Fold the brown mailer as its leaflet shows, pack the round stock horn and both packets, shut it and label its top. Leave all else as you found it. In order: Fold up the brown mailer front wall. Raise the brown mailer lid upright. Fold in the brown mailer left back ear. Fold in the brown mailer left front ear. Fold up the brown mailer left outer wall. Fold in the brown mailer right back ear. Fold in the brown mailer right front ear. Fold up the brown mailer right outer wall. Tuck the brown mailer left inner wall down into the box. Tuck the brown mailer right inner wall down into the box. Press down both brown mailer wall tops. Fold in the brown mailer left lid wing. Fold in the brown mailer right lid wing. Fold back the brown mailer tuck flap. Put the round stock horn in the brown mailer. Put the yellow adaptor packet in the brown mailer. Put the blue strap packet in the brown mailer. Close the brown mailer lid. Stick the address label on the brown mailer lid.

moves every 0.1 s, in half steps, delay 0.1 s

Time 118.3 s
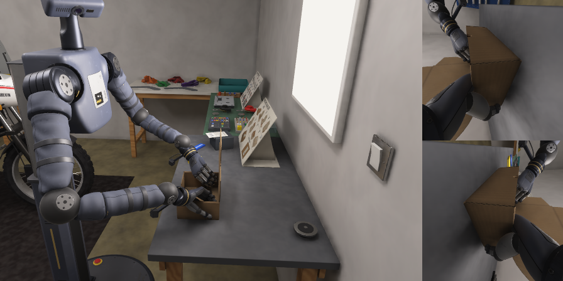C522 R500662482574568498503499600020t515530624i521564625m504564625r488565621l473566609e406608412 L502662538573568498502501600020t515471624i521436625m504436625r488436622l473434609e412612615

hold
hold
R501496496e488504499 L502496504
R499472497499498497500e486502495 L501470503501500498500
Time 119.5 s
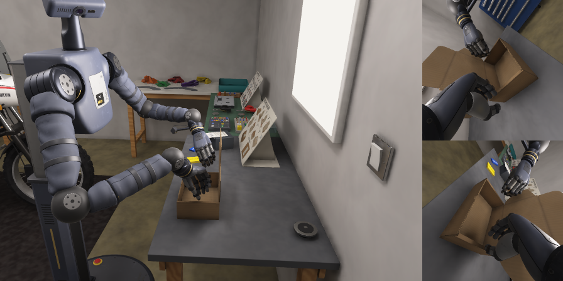C522 R491644486538592495519498598020t515530624i521564625m504564625r488565621l473567609e412609415 L496643547536593492495511599020t515471624i521436625m504436625r488435622l473434609e417603625

R472510563511536537500 L540492619452498531500
R476524556511534534500 L556498599456494526500
R481548538510524524500 L581514555465490515500
R491566520505514513500 L603526510475486505500
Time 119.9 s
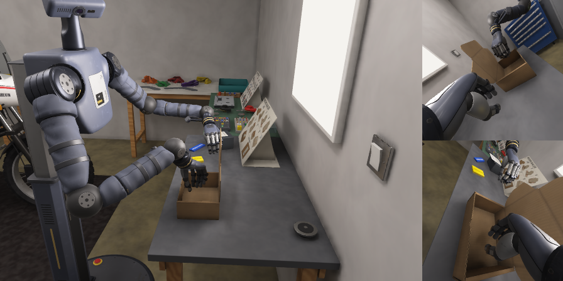C522 R483645501506600498547499588020t515530624i521564625m504564625r488565621l473567609e415615427 L503640575512589457487544589020t515471624i521436625m504436625r488435622l473434609e421600626

R495572507 L577522487487488501500
R499564502 L534510489
R497550501
R496536502 L498500499
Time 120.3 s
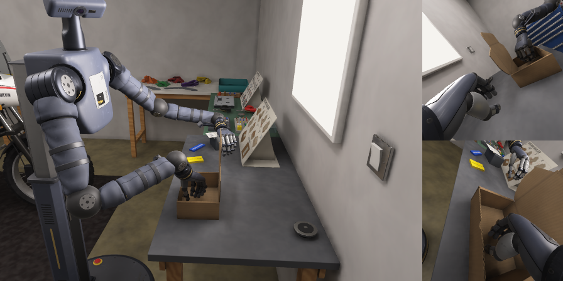C522 R482659503499600500553500585020t515530624i521564625m504564625r488565621l473567609e411618431 L519643576513584447479555581020t515471624i521436625m504436625r488435622l473434609e435599615

R500528500
R501526498
R501518498
hold
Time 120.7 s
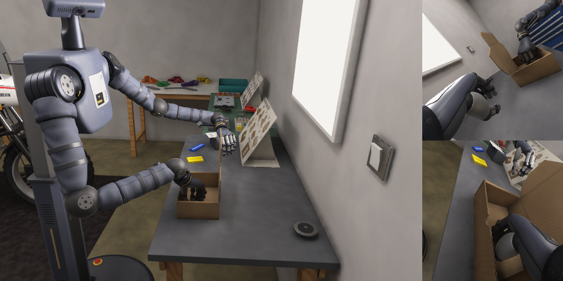C522 R482664504500600500552500585021t516529624i521564625m504564625r488565621l473567609e410619432 L518643576513584447479554581020t515471624i521436625m504436625r488435622l473434609e435599615

hold
Rt499501500
Ri501501500
hold
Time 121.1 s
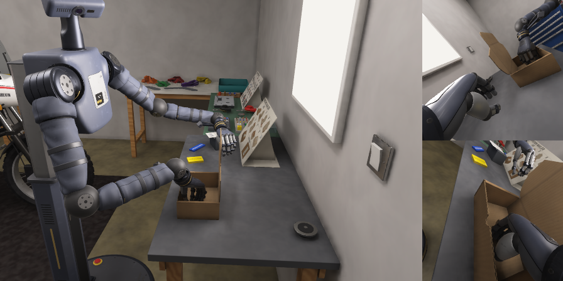C522 R482664504500600500552500585021t516529624i521564625m504564625r488565621l473567609e410619432 L518643576513584448479554582020t515471624i521436625m504436625r488435622l473434609e435600615

hold
Rt498502500 L506502499
hold
hold
Ri500501501
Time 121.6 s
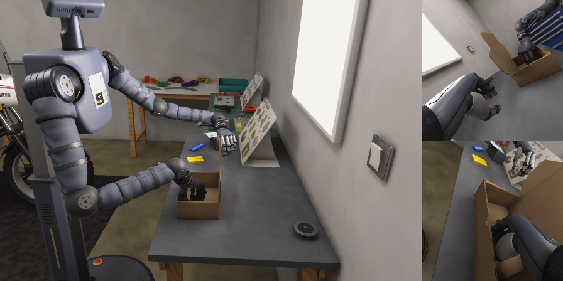C522 R482664504500600500552500585021t516529624i522564625m504564625r488565621l473567609e410619432 L518643575513584448479554582020t515471624i521436625m504436625r488435622l473434609e435599614

Ri499501501
Lt502499500i500497500
Rt498503500 Lt521493499i501482501m500490503r500497501l499499500
Rt498503500 Lt543472488i503454495m500466505r499483503l497491501
Ri500503500 Lt548454473i505433479m500434494r497454499l493478498
Lt528443459i505442472m501427478r495431481l490460489
Lt501450459i503470480m501447473r496444477l489456478
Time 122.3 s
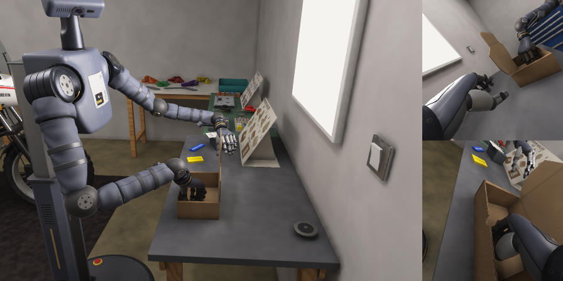C522 R482664504500600500552500585020t515529625i521563626m504564625r488565621l473567609e410619432 L518643575513584448479554582032t548456620i523404625m504414630r487425624l471428609e435599614

Lt487468474i501490491m501477481r498470481l494468480
Lt494488489m500493492l498487489
Lt498502503i501505505m500516512r501503503l500496496
Lt495511514i502514512m500569521r502536518l502515511
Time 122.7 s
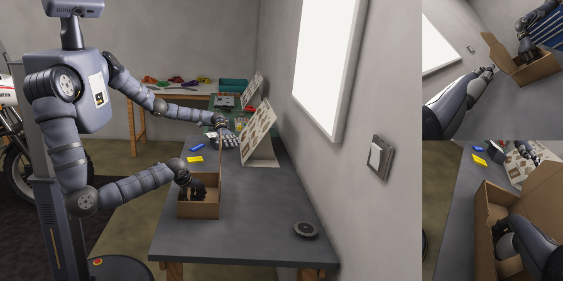C522 R482664504500600500552500585021t515529625i521565625m504564625r488565621l473567609e410619432 L518643575513584448479554582029t560399575i527360601m504349605r483361603l460381589e435599614

Ri501500501 Lt485517518i503519515m501606489r506586504l510557513
Lt475518513i502522514m501588450r507595461l516581484
Lm501542441r505563441l514563456
Lt488507501i499510505r502519455l509525456
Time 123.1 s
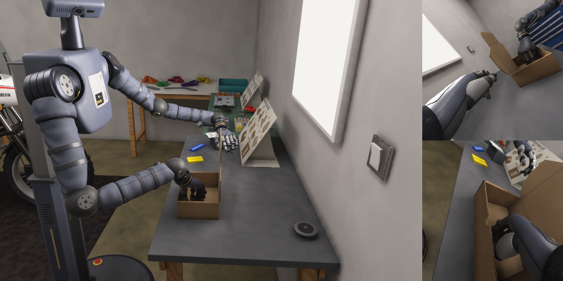C522 R482664504500600500552500585021t515529625i521565626m504564625r488565621l473567609e410619432 L518643575513584448479554582000t550411591i529376614m504440614r487424619l467418604e435599614

Rt497503499i500501500 Li499505502m500500489l504502480
Lt499502501m500500496r500499494l501499493
L502504489r500498495
Rt497504499 L504510462497502501500l500500497
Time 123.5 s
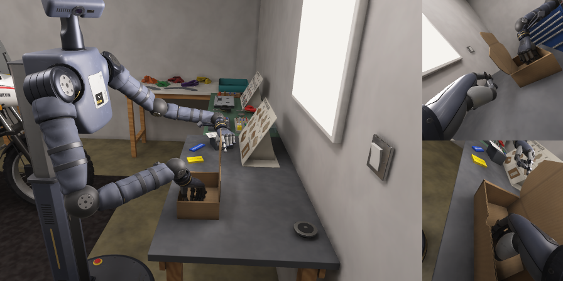C522 R482664504500600500553500585021t515529625i521564626m504564625r488565621l473567609e410619432 L518643575513584448479554582000t533421594i529389621m505460566r490464563l478463558e435599614

L504516437496504499500
L499518434496504499500t499501500
L485514448496500499500
L461508476498496499500e446524522
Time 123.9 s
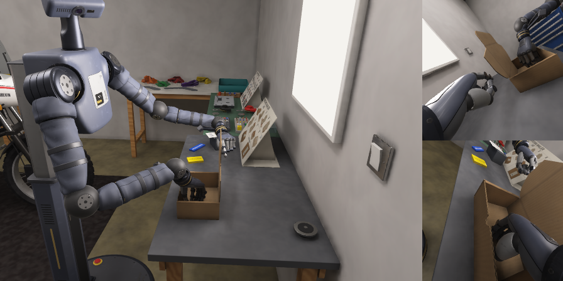C522 R482664504500600500553500585021t515529624i521564625m504564625r488565621l473567609e410619432 L518645565513583445481556581000t533422595i529390621m505460564r490462558l478463555e436602610

L445504496498488499500e420524542
Rt497504499 L437502496500482500500
L440502485500478500500
Rt497505499 L445502470500478500500
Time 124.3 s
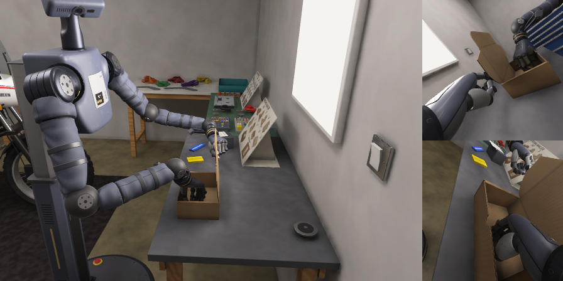C522 R482664504500600500553500585021t515528624i521564625m504564625r488565621l473567609e410619432 L508646561517582446475557579000t532422595i528390621m505460564r490462558l478463555e421608616

L450502456498476499500i503499500
R499518497500500500500i500501500 L458502447498474499500
Rt497506499 L471500439500470500500i504496499
L485500437502464501500i505496498
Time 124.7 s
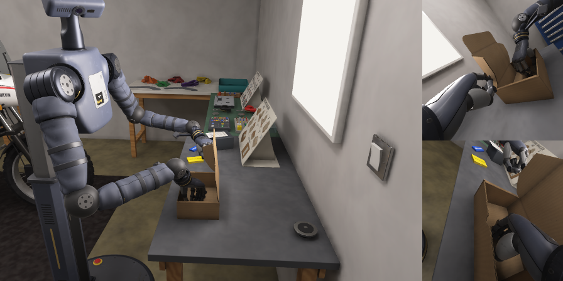C522 R482664504500600500553500585021t515528624i521564625m504564625r488565621l473567609e410619432 L497646554527582450461557572000t532422595i526393623m505460564r490462558l478463555e403611620

R499518497t497506499 L497498437500460500500i505496498e480504501
L507498444498464499500i504496498e480524469
L516496452498468499500e464552417
L519500458500470500500
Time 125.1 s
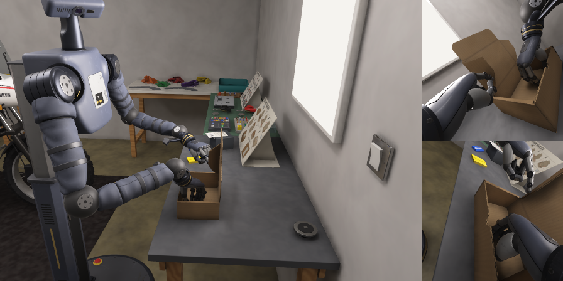C522 R482664504500600500553500585021t515529624i521565625m504564625r488565621l473567609e410619432 L495646543538582458445557561000t532422595i530392622m505460564r490462558l478463555e397613618

L518504474502476501500i500496499
L516506487502486501500
L513506495502492501500i499497499
Ri500499500 L512506496500494500500i499497499
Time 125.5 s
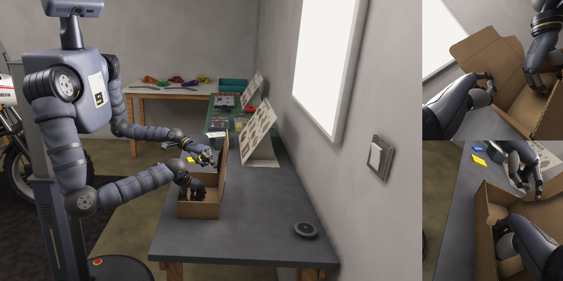C522 R482664504500600500553500585020t515530624i521566625m504564625r488565621l473567609e410619432 L498645536546582466434557549000t532422595i531389621m505460564r490462558l478463555e390623600

Ri500499500 L511504495500494500500i498499499
L511504495502494501500i497498499
Ri500499500 L511502495502494501500i497500500
Ri500498500 L509502497500494500500
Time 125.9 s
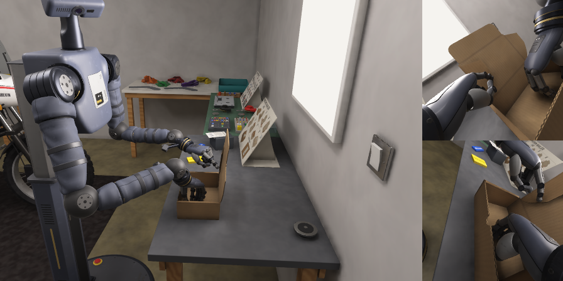C522 R482664504500600500553500585020t515530624i521565625m504564625r488565621l473567609e410619432 L500645535547582468432557546000t532422595i531388620m505460564r490462558l478463555e389624595

L508504498i498501500
L508504498500496500500i498501500
hold
Rt498505499 Li497501501
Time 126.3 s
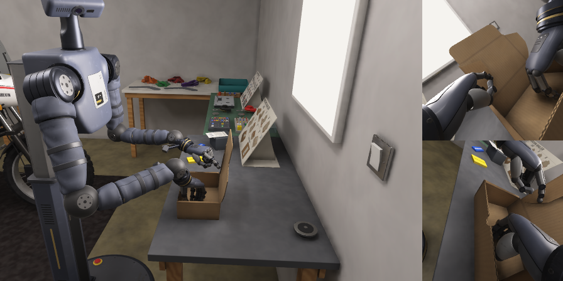C522 R482664504500600500553500585020t515529624i521565626m504564625r488565621l473567609e410619432 L500645535548582469431558545000t532422595i530388620m505460564r490462558l478463555e389625591

hold
Li498502501
hold
hold
Ri501498500 L492504519501516503500e512486557
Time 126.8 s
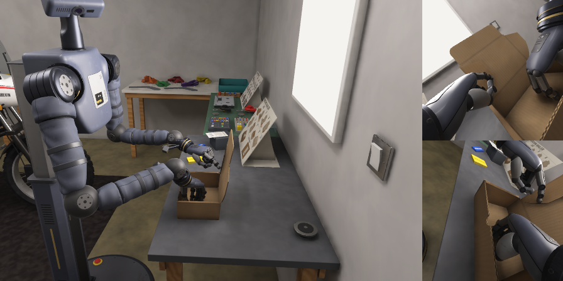C522 R482664504500600500553500585020t515529624i521565626m504564625r488565621l473567609e410619432 L501645535549582470431558544000t532422595i528390621m505460564r490462558l478463555e388625591

L478502536501534503500e531460625
Rt498504499 L477502547499542502500e547436648
L488506553499538502500e546438616
Rt499502499 L497506554501536503500e536456568
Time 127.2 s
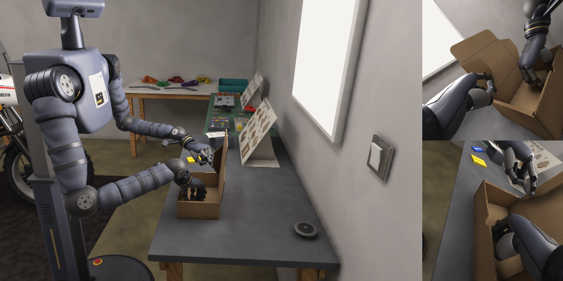C522 R482664504501600500553499585018t514531624i522563625m504564625r488565621l473567609e410619432 L496646542540582459443557559000t532422595i528391622m505460564r490462558l478463555e394618610

L501502552501536503500i500499500e529476532
Rt500501500i499501500 L511498568500538500500i501499500e535480519
R498514496t501500500 L515496588502538501500e544474525
R503488495 L486476587514536507500
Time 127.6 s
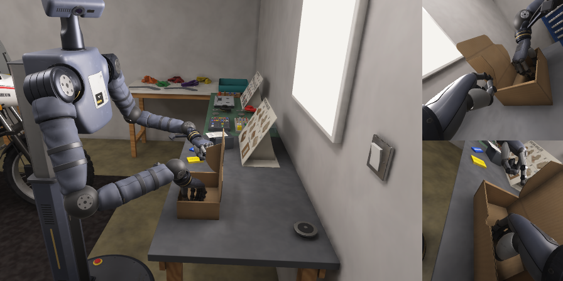C522 R482664504501600501553498585017t513532623i521563625m504564625r488565621l473567609e410619432 L496646555528583451460556572000t532422595i528390622m505460564r490462558l478463555e401611620

R506456495t502499500 L449460567530530513500
R508414496t501498501i500501500 L425450517542524517500
R503392492502502501500t501498501 L419450462548518518500
R508394471510512507500t500498501 L438460414549510517500
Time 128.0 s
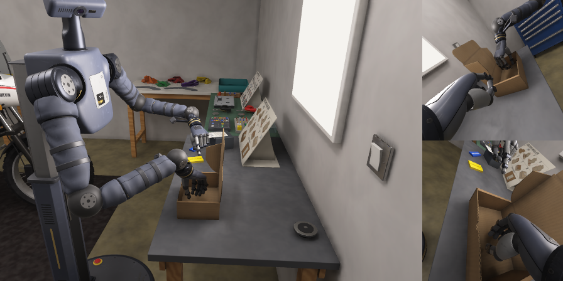C522 R483652504500600500553500585018t515531624i521564625m504564625r488565621l473567609e412617431 L485638565510594468472534590000t532422595i528390622m505460564r490462558l478463555e404598634

R516410445519524515500 L461476384548504516500e584514458
R520442424527534521500 L487490367546500514500e607544411
R522468415532540524500e463496470 L501502367543498512500
R518484413534544525500e458500473 L506528388535498509500
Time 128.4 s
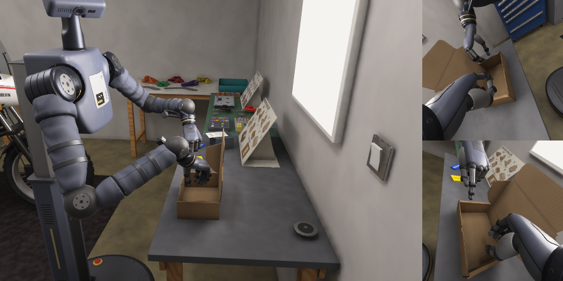C522 R486636492491598516568494573020t515529625i521564625m504564625r488565621l473567609e413614424 L477634542499600502474498596000t532422595i528390622m505460564r490462558l478463555e420598627

R515486414532544524500e460500473 L505554414527498506500
R517484415532542524500e464498475 L505576450517500504500
R519486416532542524500 L505586479
R522490418535540524500 L503586495502500501500
